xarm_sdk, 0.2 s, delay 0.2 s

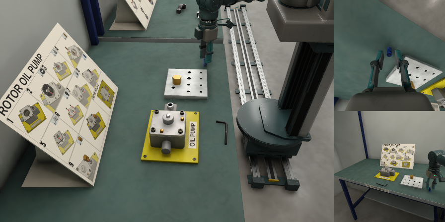R 464 361 903, 0 0 -100, -47 88 0, 30. Base. Camera 504 1326 1477, 10 -74 -67, -99 -10 -3
arm.set_servo_cartesian([463.8, 360.9, 903.3, 179.8, 0.0, -152.2])
arm.set_gripper_position(263)
base.move(0.0, 0.0, 0.0)

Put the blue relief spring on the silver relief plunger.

arm.set_servo_cartesian([463.8, 360.9, 902.8, 179.8, 0.0, -152.2])
arm.set_gripper_position(0)
base.move(0.0, 0.2, 0.0)
